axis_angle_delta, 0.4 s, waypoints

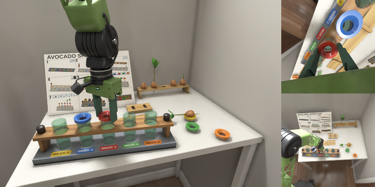R 647 118 115, 0 -1 -100, 1 100 -1, 53. Base. Camera 310 -217 402, 79 47 -40, 51 -86 -1

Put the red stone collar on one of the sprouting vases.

rotation: -0.50 -0.86 0.11 0.1; gripper: 6.6
